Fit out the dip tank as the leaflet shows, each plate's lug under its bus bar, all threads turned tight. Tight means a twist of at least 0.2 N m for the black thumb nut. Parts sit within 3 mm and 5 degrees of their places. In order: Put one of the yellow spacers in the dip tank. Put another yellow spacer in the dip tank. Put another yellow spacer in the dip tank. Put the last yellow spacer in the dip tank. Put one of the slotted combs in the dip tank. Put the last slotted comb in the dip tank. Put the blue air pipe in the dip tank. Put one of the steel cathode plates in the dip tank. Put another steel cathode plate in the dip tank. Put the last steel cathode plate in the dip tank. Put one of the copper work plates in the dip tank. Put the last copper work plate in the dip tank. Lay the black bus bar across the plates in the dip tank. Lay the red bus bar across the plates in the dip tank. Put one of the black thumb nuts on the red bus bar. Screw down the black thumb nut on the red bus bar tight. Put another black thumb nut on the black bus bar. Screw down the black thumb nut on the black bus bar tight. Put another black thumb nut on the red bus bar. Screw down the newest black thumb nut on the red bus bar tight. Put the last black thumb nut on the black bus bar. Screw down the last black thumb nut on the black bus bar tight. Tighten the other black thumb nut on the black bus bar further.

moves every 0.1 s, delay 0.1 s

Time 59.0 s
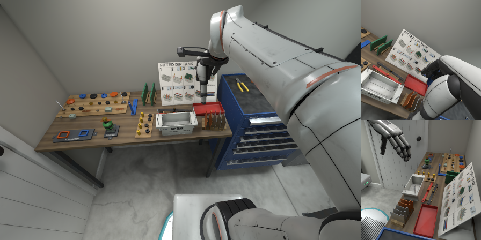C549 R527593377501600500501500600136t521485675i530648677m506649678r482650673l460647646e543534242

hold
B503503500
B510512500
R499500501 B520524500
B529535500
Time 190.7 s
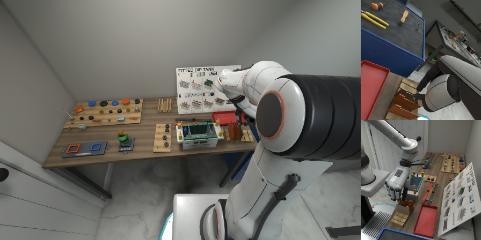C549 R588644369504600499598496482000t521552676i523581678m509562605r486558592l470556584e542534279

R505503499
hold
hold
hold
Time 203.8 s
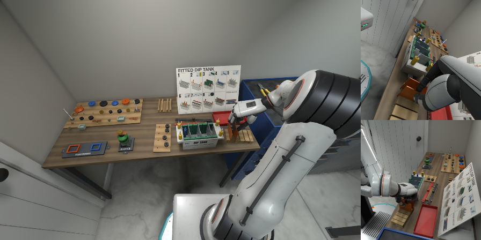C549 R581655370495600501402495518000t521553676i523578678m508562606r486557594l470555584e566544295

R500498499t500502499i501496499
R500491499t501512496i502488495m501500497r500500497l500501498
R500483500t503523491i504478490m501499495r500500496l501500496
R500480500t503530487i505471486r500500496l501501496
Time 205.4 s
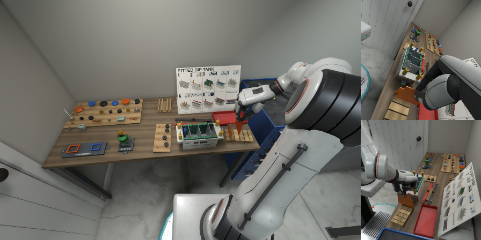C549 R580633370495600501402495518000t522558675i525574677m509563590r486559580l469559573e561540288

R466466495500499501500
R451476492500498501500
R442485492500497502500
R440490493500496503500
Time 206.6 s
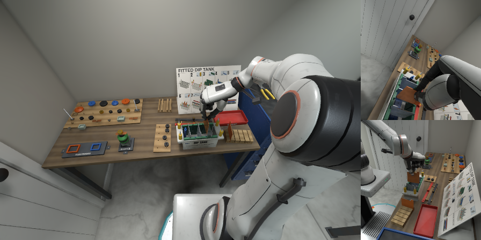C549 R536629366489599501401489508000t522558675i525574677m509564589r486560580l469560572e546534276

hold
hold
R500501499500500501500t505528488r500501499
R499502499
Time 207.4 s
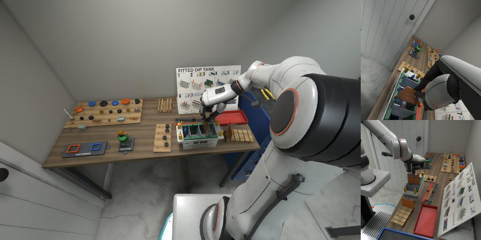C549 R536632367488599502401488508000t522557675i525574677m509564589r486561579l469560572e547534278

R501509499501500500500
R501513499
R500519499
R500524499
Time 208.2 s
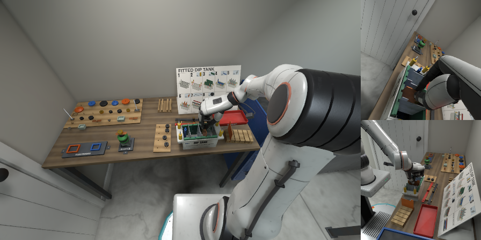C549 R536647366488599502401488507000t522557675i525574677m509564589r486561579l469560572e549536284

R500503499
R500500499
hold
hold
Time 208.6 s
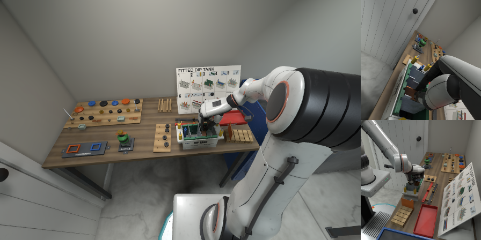C549 R536650367488599502401488507000t522557675i525574677m509564589r486561579l469560572e549536285

Rt503514495i502485494
Rt501500500i500499500
Rt500499500i500501500
Rt500499500i500501500
Ri500501499
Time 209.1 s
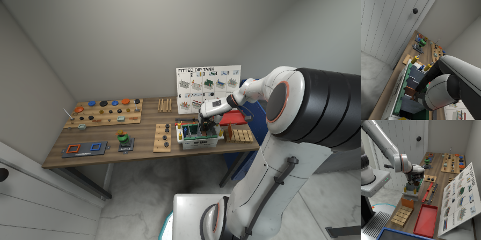C549 R536650367488599502401488507000t522555676i525576678m509564589r486561579l469560572e549536285

hold
R500495499
R500486499
R503476499t500499499i500501500
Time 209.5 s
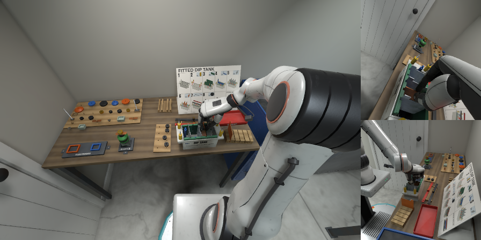C549 R536648366488599502401488507000t522555676i525577677m509564589r486561579l469560572e549536284

R509469500i499502500m500499502r500499501l500499501
R522470501t500498501i499503501m500497505r500498506l501498505
R538475502499501500500t500498501i499503501m500496508r500498505l500498504
R551487503499503499500i499503501m500499509r500498509l501497508
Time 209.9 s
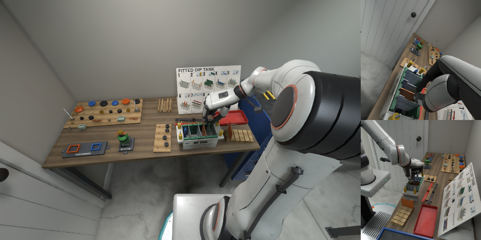C549 R540637367488599503401488507000t522554675i524578677m509563591r486560581l469559573e549535280

R558502505498504497500m500500506r500500506l500500505
R555515507498504496500t500499500i499501500m500500504r500500505l500501504
R548525508498505496500m500500503r500500503l501500502
R538526507499504496500m500500503r500500503l501500502
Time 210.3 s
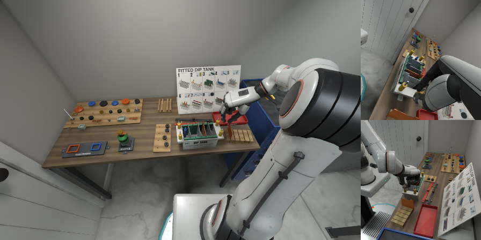C549 R563636369491600502401491513000t522553676i523581678m509561600r486558590l469557581e556537286

R526521505500503497500m499500503r500500503
R514512502500502498500m499501503r500499502l500499502
hold
hold
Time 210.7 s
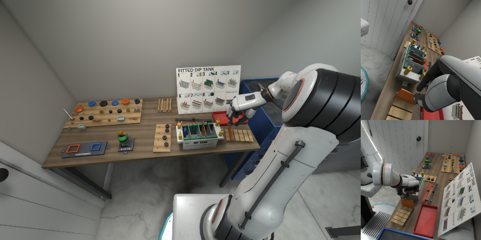C549 R576646371493600501402493518000t522552676i523581678m509561604r486558593l469556583e562541291

Rl501499501
hold
R498503499
R495509499500500499500
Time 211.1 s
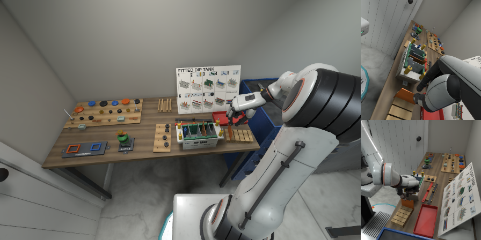C549 R576646371494600501402494518000t522552676i523581678m508562605r486557594l470555585e562541291

R493514499
R495516499
R498515499
R499514498
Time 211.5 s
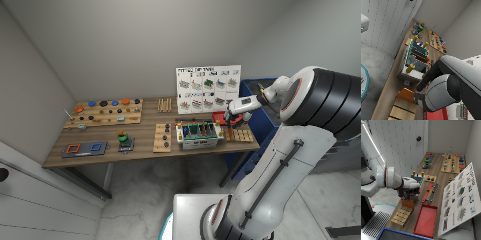C549 R574651371495600501402495518000t522552676i523581678m508562605r486557594l470555585e562541293

R499510499
R500504499
hold
Rt500501500i500498500
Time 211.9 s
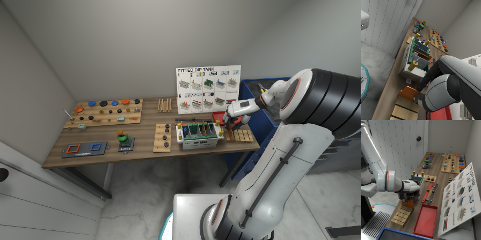C549 R573656371495600501402495518000t522552676i523581678m508562605r486557594l470555585e563542294

Rt500503500i500496500
hold
Rt500503500i501495500
Rt500499500
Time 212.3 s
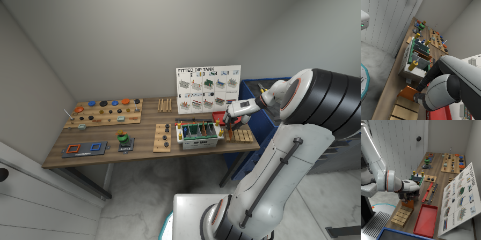C549 R574656371495600501402495518000t522554676i523578678m508562605r486557594l470555585e562542294

Rt500506498i501493498m500500499r500500499l500501499
R499498499t502517494i503484493m501500496r500500496l501501497
R499491500t503528489i505474487m501500495l501501496
R500483500t503530488i505473487m500500495r500500496l501501496
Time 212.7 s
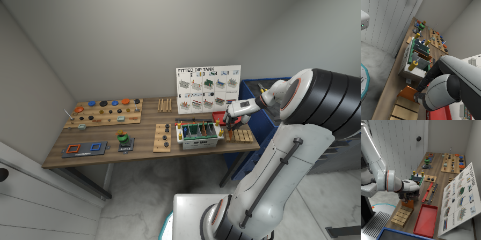C549 R573655371495600501402495518000t522556676i524573677m509562603r486557591l470556583e562542294

R500480499i505473487m500500495r500500496l501501496
R500482499m500500496r500500496
R500489499m500500496r500501496l500501497
Rm500500496r500501496l500500497
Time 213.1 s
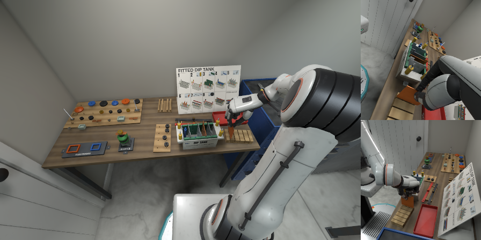C549 R574648371495600501402495518000t521557676i524573677m509562597r486557587l470557578e561541291

hold
Rm500500496r499501496l500501497
R500497499
R500489499t504528488m500501497r499501497l500501497
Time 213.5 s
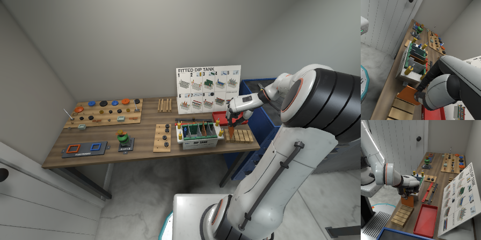C549 R573647371495600501402495518000t521557676i524573677m509562592r486558582l470558575e561541291

R500478499m500501497r500502498l500501498
R499462499
R496450499500499500500
R487446498m500501500r499502499
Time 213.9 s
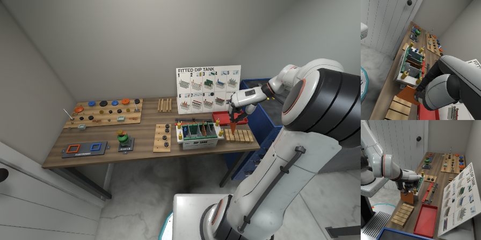C549 R573635371495600501402495518000t521557675i524573677m509563589r486560580l469559572e559539288

R476450496500498501500
R461460493500497501500
R449474492499497501500
R440486491499496502500
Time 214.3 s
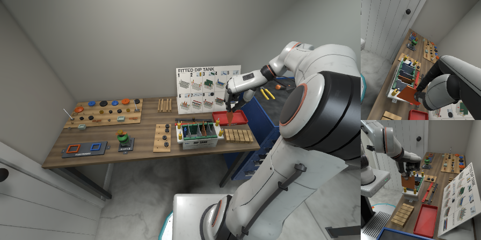C549 R563618370495600502401495515000t521557675i524573677m509564589r485561579l469559572e552535280

R438495490500496503500
R440505491500496503500
R445513492500495503500
R456525495500495503500
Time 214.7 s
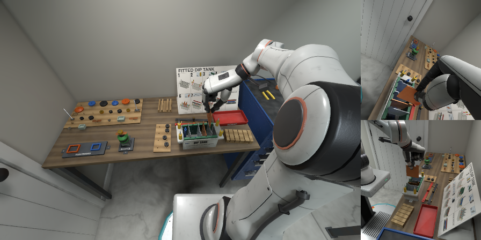C549 R538615366493600501401493510000t521557675i524573677m509564589r485561579l469559572e545533272

R467533498500496503500
R481531499
R492524499501499502500
R499512499
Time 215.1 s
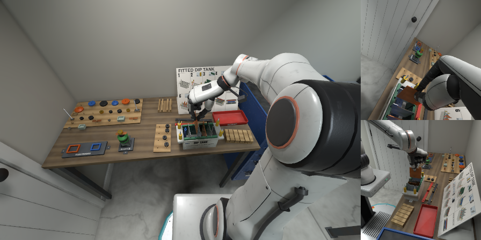C549 R522627365491600499400491504000t521557675i524573677m509564589r485561579l469559572e544533274

hold
hold
R501502499500501502500
R501504499
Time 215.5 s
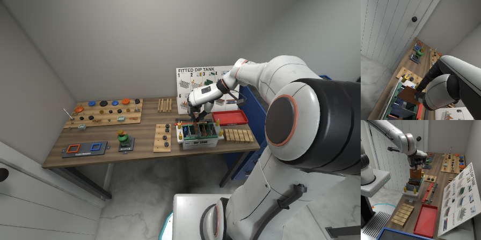C549 R522631365490599500401490503000t521557675i524573677m509564589r485561579l469559572e544533275

R501505499
R500504499
R500505499
R500506499
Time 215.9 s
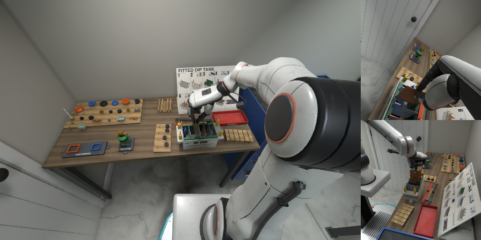C549 R522633365488599500401488504000t521557675i524573677m509564589r485561579l469559572e544534276

R501509499
R501513499
R501519500
R500523500
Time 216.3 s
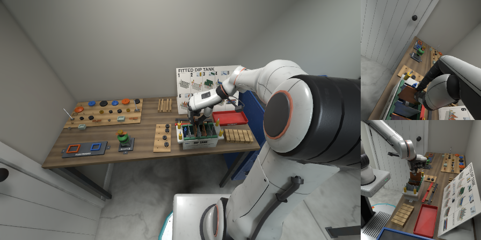C549 R522638365488599500401488504000t521557675i524573677m509564589r485561579l469559572e544534278

R500523499
R500520499
R501514499
R501509499501500500500
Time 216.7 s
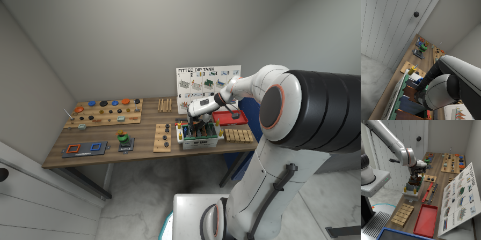C549 R522648365488599500401488504000t521557675i524573677m509564589r485561579l469559572e545535283

hold
R500500499
hold
hold
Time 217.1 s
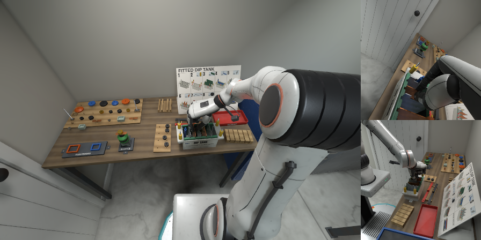C549 R522650365488599500401488504000t521557675i524573677m509564589r485561579l469559572e546536284

Rt502515495i503486494
Rt499500500i500499500
Rt500499500i500501500
Rt500498500i499501500
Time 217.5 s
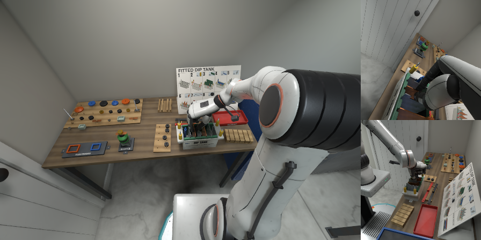C549 R522650365488599501401488504000t521556676i524575678m509564589r485561579l469559572e546536284

hold
hold
R501494499i500500499
R501485499
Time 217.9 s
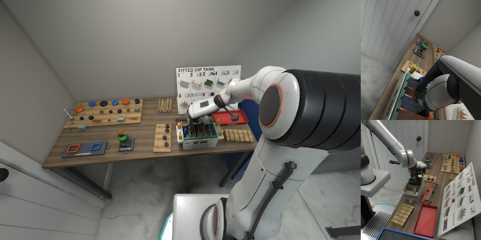C549 R522650365488599501401488504000t521554676i523576678m509564589r485561579l469559572e546536284

R500477499t500501499
R500472499i500502501m500499502r500499502l500499502
R500471500t500500501i499503501m500500503r501499502l499499502
R500474500t500499501i499504501m500498506r501497508l500497507
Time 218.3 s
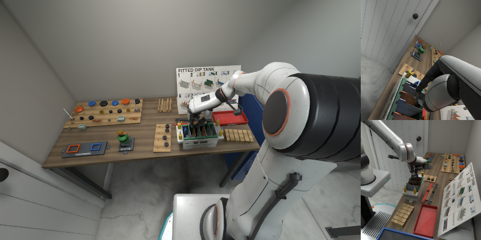C549 R522640365488599501401488504000t521555675i523576677m509564590r485560580l468559573e545534279

R500484499t500498501m500498510r501498505l500499504
R501492499m500499506r500496506l502498507
Rr499499507l502499506
Ri500501500m500500503
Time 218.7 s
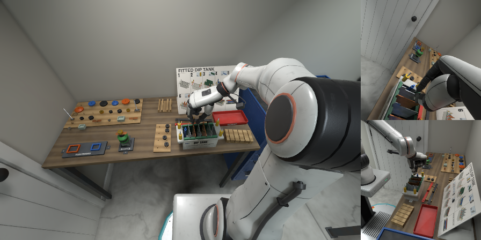C549 R522634365488599501401488504000t521553676i523580678m509562599r486557587l469556580e544534276

R500500500m500500503r500501505
Rt500498501i500504502m499500504
Rt500484504i499519504m499500516r500500501
Rt500461504i503542504m498511545
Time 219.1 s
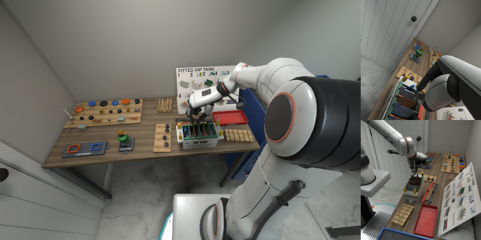C549 R522634365488599501401488504000t521552677i523583679m509562603r486557593l470556584e544534276

Rt501447501i508554500m497550569
Rt501449496i510545496m500581558l500500501
Rt500467494i508528494m502574528
Rm502536504
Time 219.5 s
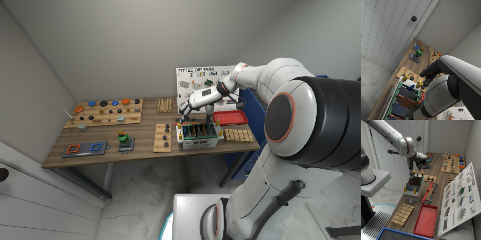C549 R522634365488599501401488504116t522494678i531641679m507623678r486557594l470556584e544534276

Rm501514499
hold
Rt500499500
Rt500508502i501500500m500497500
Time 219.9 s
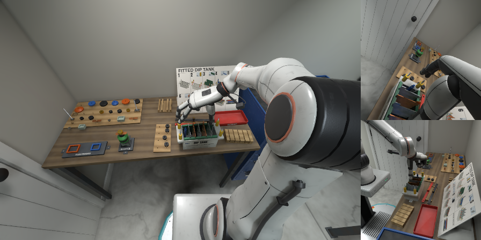C549 R522634365488599501401488504136t521485675i533645678m508648678r486557594l469556585e544534276

R501493501t500514502i501495500m500491500
R501487503t500516501i501491500m500488500
R502489510t500512500m500488500
R503497516t500510500m501488500
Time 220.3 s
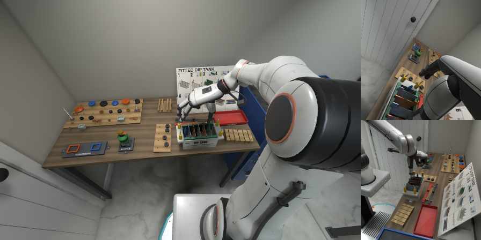C549 R522631366488599501401488504120t521498677i534638680m508640678r486557594l469556585e544534276

R503505519500500499500t500512500i500495499m501488500
R503509519t500513500i500491499m500488500
R504510519500500499500t500511500i500490500m500488500
R504510519t500509500i500490500m500488500
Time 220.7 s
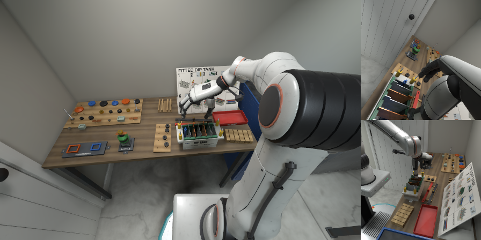C549 R523633375489599500401489504090t521514677i534628678m509623678r486557594l469556585e545536283

R503510518t500509500i500488500m500488500
R502511518501500499500t500508500i500489500m500488500
R502513518t500508500i500489500m500488500
R502514517t500508500i500488500m500488500
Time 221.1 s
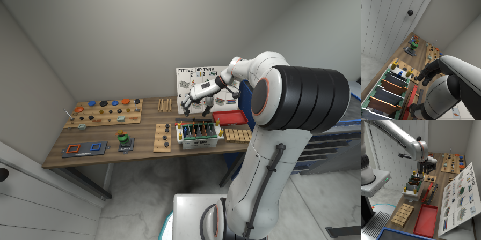C549 R525638383490600499401490504065t521524677i534614678m509608678r486557594l469556585e547539293

R502514516501500499500t500509500i500487500m500488500
R502514515t500509500i500487500m500488500
R501515514t500510500i500487500m500489500
R501516513t500511500i500487500m500494500
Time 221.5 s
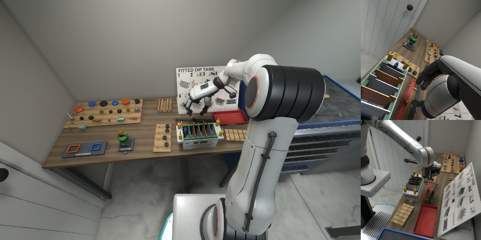C549 R526644391491600499400491504039t521535677i534598678m509593678r486557594l469556585e548543301

R501517513t500509500i500493500m500497500
R500517513501500499500t500505500i500495500
R500517513t500501499i500498499m500499499
R500517512t500501500
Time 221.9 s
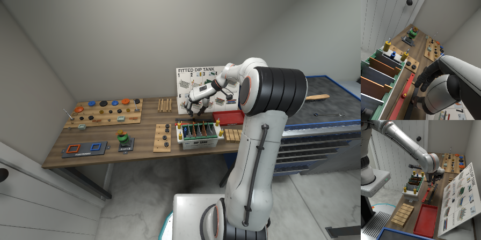C549 R526652397492600499400492503022t521544677i534588679m509588678r486557594l469556585e549548309

R501516511t500501500
R501514508
R501508505m500501501
R500502501
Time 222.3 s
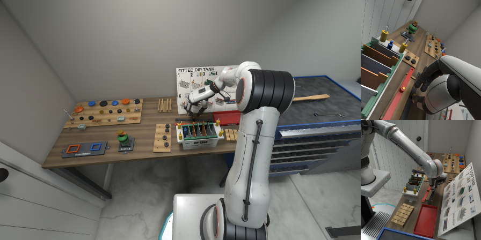C549 R526659402492600500400492503020t522545677i534587678m509587677r486557594l469556585e549552315

hold
hold
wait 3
R501499498
hold
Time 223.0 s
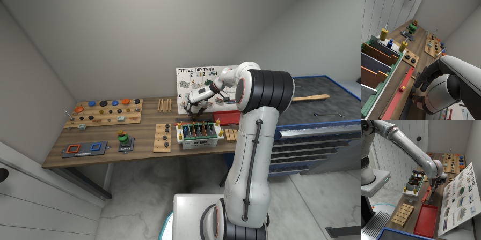C549 R526659402492600500400492503021t522545677i534587678m509588678r486557594l469556585e549553315

hold
hold
R500507499
R499515499500500499500
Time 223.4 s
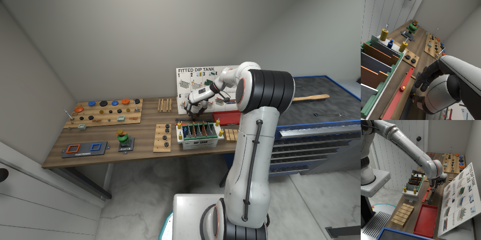C549 R526660402492600500400492503021t522545677i534587678m509588678r486557594l469556585e549552315

R499518499
R500515499t500503500i500499501m500497500
R500509498t500506500i500497501m500494500
Ri500496500
